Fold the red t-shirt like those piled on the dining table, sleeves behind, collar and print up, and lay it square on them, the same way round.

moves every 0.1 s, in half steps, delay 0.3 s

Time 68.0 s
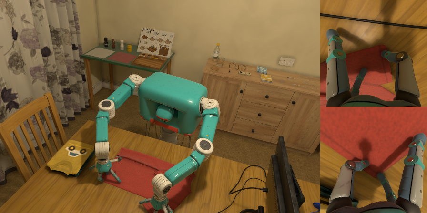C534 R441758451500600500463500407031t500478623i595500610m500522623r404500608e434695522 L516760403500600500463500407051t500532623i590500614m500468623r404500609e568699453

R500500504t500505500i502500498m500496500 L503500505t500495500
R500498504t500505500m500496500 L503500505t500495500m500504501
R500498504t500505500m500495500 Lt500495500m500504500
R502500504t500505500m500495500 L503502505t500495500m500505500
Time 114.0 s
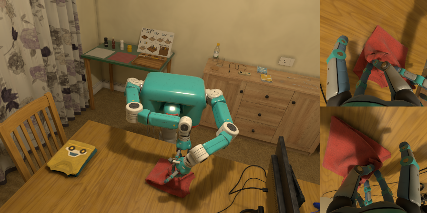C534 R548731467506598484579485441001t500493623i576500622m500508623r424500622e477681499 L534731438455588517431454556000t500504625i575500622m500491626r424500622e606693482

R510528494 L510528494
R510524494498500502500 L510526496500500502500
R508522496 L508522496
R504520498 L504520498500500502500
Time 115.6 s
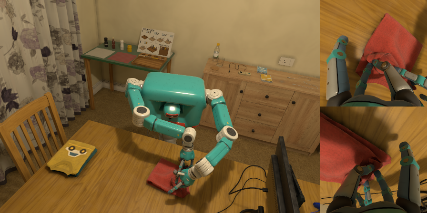C534 R554746463504599484579487441001t500493623i576500622m500508623r424500622e486688501 L540746434452586519433451556000t500504625i575500622m500491626r424500622e607700483

R502510502 L502508502
hold
R500500502
hold
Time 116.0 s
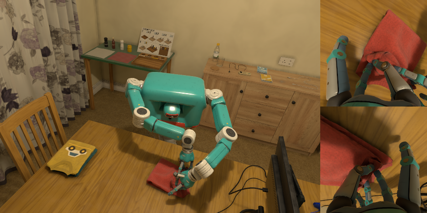C534 R554749463504599484579487441001t500493623i576500622m500508623r424500622e486690501 L540749434452586519433451556000t500504625i575500622m500491626r424500622e607702484

hold
hold
hold
hold
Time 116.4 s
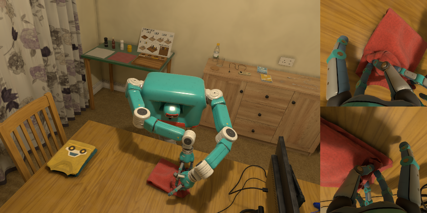C534 R554750463504599484579487441001t500493623i576500622m500508623r424500622e487691501 L540750434452586519433451555000t500504625i575500622m500491626r424500622e607702484

hold
Rt500521484i501500499m500470474r498500499 Lt500475481i502500499m500536468r498500499
Rt500499496i509500495m500494492r490500495 L500496502t500496494i510500495m500513488r490500495
Rt500472501i514500492m500526500r483500490 Lt500521500i514500492m500480498r485500491
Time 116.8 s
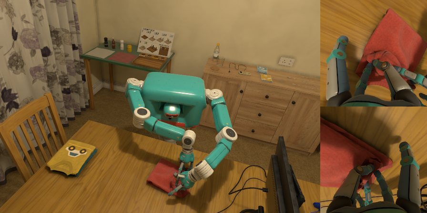C534 R554750463504599484579487441001t500493623i576500622m500508623r424500622e487691501 L540750434452586519433451555000t500504625i575500622m500491626r424500622e607702484

Rt500461501i519500488m500538501r485500490 Lt500541499i516500490m500468498r483500488
Rt500462500i512500491m500543501r487500490 L500496502t500541499i513500491m500459498r487500490
Rt500480499i508500493m500525500r495500496 Lt500525498i509500493m500471499
Rm500510499 Lt500511499m500486499r496500497
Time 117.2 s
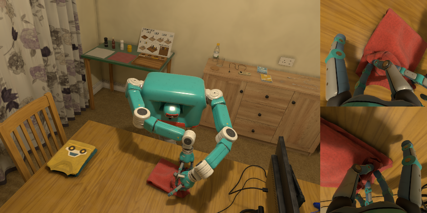C534 R554750463504599484579487441008t500488622i582500619m500509620r416500618e487691501 L540750434452586519433451555002t500506623i582500618m500491623r417500618e607702484

Ri503500498r497500497
Rt500501500r497500497 Lt500502500
hold
L500496502
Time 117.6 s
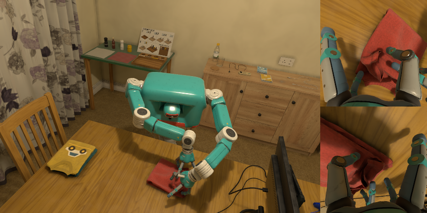C534 R554750463504599484579487441081t500453623i595500609m500547623r406500611e487691501 L540750434452586519433450555078t500545623i595500610m500454623r404500609e607702484

R500496502
L500494502
hold
R500496502
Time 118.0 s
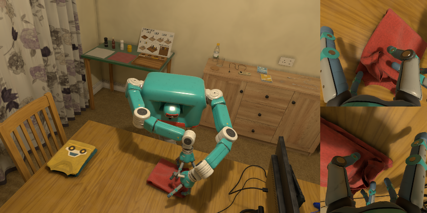C534 R554750463504599484579487441080t500453623i597500608m500547623r406500611e487691501 L540750434452586519433450555081t500547623i596500609m500453623r404500608e607702484

L500496502
R500496500 L500494502
R500496500
R500492502 L500488500498500498500
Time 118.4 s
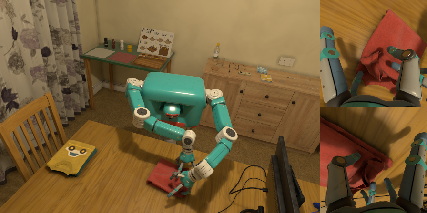C534 R554750463504599484579487441080t500453623i596500608m500547623r406500611e486691501 L540749434452586519433450555081t500547623i596500609m500453623r404500608e607702484

R500484504 L500478500498500494500
R500478504500500498500 L498468500496500490500
R498476504 L498464500494500488500
R498476504498500498500 L498464498494500486500
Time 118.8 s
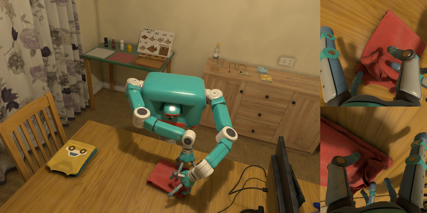C534 R554750463504599484579487441080t500453623i596500608m500547623r406500611e486690501 L540748434452586518433451556081t500547623i596500609m500453623r404500609e607701483

R498474506498500498500 L498468498494500484500
R496472506498500496500 L496472500494500484500
R496474508498500496500 L496476500492500482500
R496476510498500494500 L496478500492500482500
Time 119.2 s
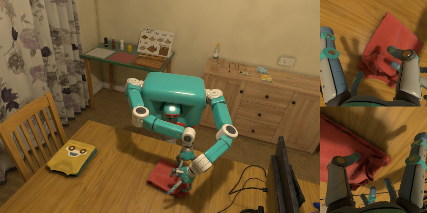C534 R554745464505598483579486441080t500453623i596500608m500547623r406500611e485688501 L540742433460590515429459557081t500547623i596500609m500453623r404500609e606696482

R494476512500500492500 L494480500492500482500
R492478512502498490500 L492482500492500482500
R492480514502498490500 L490482502492500482500
R492480516500500492500 L492484502494498482500
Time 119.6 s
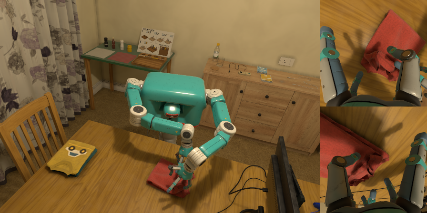C534 R553740465509598482579482441080t500453623i596500608m500547623r406500611e481686500 L540737432472595511425471559081t500547623i596500609m500453623r404500609e602690482

R492482518500500492500e470492497 L492488500494498484500
R490484518500500492500 L490490500492500484500
R488486518502498492500 L490490502494500484500
R490490516502498492500 L490494502494500486500
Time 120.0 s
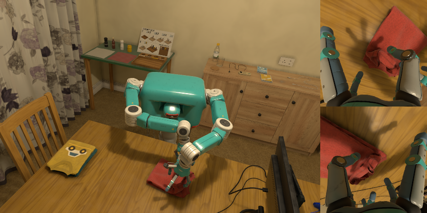C534 R552736468515597483578477442080t500453623i596500608m500547623r406500611e475686499 L538734432485599506421485560081t500547623i596500609m500453623r404500609e596686482

R492490514500500494500 L492494502494500490500
R494492512500500496500 L496496502496500492500
L498496502
hold
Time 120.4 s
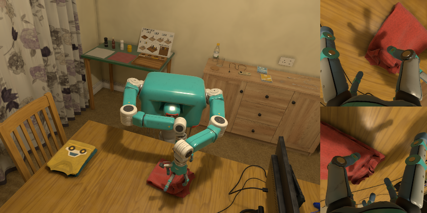C534 R549734471522596483577473442080t500453623i596500608m500547623r406500611e469685498 L536733432496600501420496560081t500547623i596500609m500453623r404500609e589683483

hold
hold
hold
R492496512500500502500t500504500m500495500 Lt500504500m500496500
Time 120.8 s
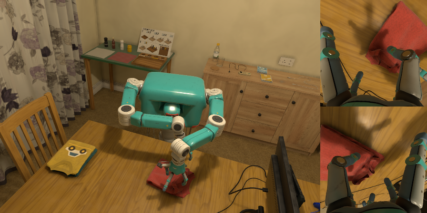C534 R548733472523596483576471442080t500453623i596500608m500547623r406500611e466685498 L536733432500600500420500560081t500547623i596500609m500453623r404500609e587682483

R484494524t500505500 Lt500512500m500488500
R475492530500500504500t500505500m500495500 Lt500520500m500480500
R471492532500500504500t500505500m500495500 Lt500522500m500478500
R469492535500500506500t500505500m500495500 Lt500515500
R465492537502502506500t500505500m500495500
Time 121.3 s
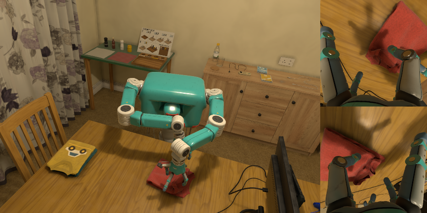C534 R547733474522596484577472442075t500456623i596500608m500544623r406500611e465685498 L536733432500600500420500560088t500551623i596500609m500450623r404500609e587682483

R461492539502502506500m500495500r498500498 L502498506500506496500
R459492539500500506500t500510498i498500502m500485497r500500499 L504502512500510492500
R457492539500500506500t500503500i499500500m500495500r497500498 L504504516498514490500
R457494539502500506500t500499500m500502500 L506504516498514488500
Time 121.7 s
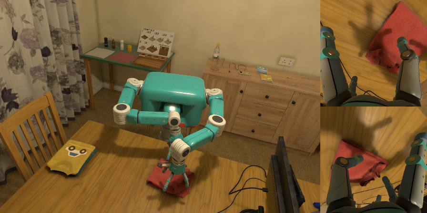C534 R540732481519597484577475442064t500462623i596500608m500539623r406500611e459683499 L536733432500600500420500560126t500573623i596500609m500428623r404500609e587682483

R455496537502500508500t500495501i501500499r494500495 L506504518498516486500
R453496537502500508500i502500498m500505501r497500497 L504504520498518486500
R451496537502500508500i502500498r498500498 L506504522500520486500
R451496535504500508500i503500497e466488509 L508504522500520484500
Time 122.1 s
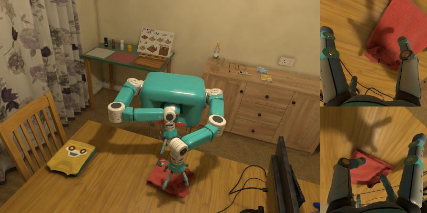C534 R531731490514598484578479441051t500467622i594500611m500532622r407500611e451682500 L537734434507600499426506567126t500573623i596500609m500427623r404500609e587682483

R449498533504500508500e466486511 L508506522498520484500
R449498533504502508500i503500497 L508506522498520484500
R451498531504502508500 L508506522498520484500
R453500529504500508500 L508508522498520484500
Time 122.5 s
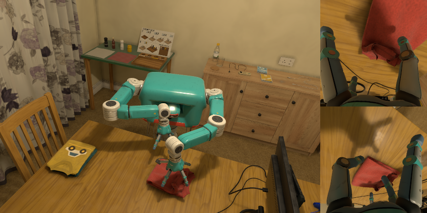C534 R520731497509599485579484441060t500463623i593500612m500537623r404500609e444680501 L538736438517598497438514577126t500573623i596500609m500427623r404500609e588682483

R454500525502500508500 L508506520498518484500
R456500523502500506500 L508504520500518486500
R458500523504500506500i505500495 L506504520500516486500
R460500521504500506500 L506504518498514488500
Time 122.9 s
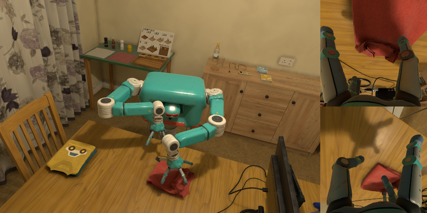C534 R510731504503599488580490440060t500463623i592500612m500537623r404500609e437679504 L540738443528596492452521585126t500573623i596500609m500427623r404500609e588682483

R466500517502500506500 L504504516498514488500
R470500513i503500497 L506502512500512490500e500488502
R482500508500502504500i503500497 L502500508
R494498504
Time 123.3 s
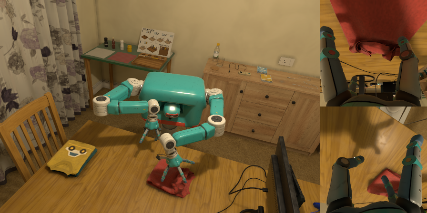C534 R500732508499599490580495440060t500463623i593500612m500537623r404500609e430678508 L541739446536592487465526590126t500573623i596500609m500427623r404500609e588682483

R502496502500500500500 L500498502500500500500
hold
R500498502 Li495500504
Li486500510
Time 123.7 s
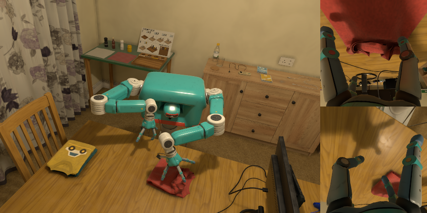C534 R496732510496599490580497439060t500463623i593500612m500537623r404500609e427678509 L542740448539591485472528592126t500573623i596500609m500427623r404500609e588680483

Li486500510
Li486500509
Li486500507
Li490500505
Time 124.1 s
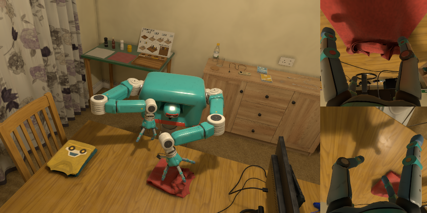C534 R496732510496599490580497440060t500463623i593500612m500537623r404500609e426678509 L542740448540591485472528592126t500573623i592500612m500427623r404500609e588680483

hold
hold
hold
hold
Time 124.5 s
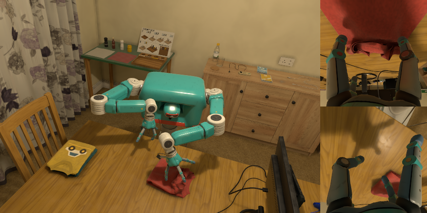C534 R496732510496599490580497440060t500463623i593500612m500537623r404500609e426678509 L542740448539591485472528592126t500573623i575500622m500427623r404500609e588680483

L502504504
L502512504
L502520504
L502522504
